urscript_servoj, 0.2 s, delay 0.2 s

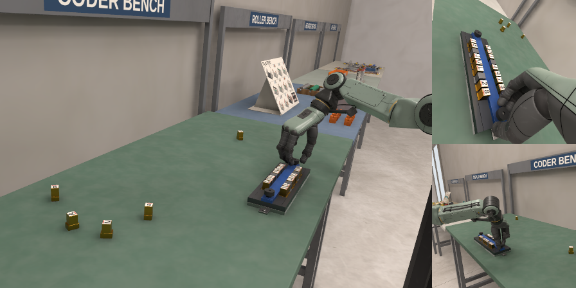R joints 96 7 90 37 -90 -80, 162 -439 912, 0 -1 -100, 97 -23 0, 32, tips 19 31 149, 31 81 149, 8 82 150, -13 48 79. Torso joints 825. Base. Camera 1103 350 1323, -59 -75 -31, -80 59 9
servoj([1.6673, 0.1180, 1.5679, 0.6382, -1.5722, -1.4033])
rq_move(185)
set_thumb([0.019, 0.031, 0.149])
set_index([0.031, 0.081, 0.149])
set_middle([0.008, 0.082, 0.150])
set_ring([-0.013, 0.048, 0.079])
set_torso([0.825])
set_base([0.000, 0.000, 0.0000])

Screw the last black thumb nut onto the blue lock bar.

servoj([1.6175, 0.3176, 1.2977, 0.6041, -1.8663, -1.9180])
rq_move(184)
set_base([0.000, 0.000, -0.0001])
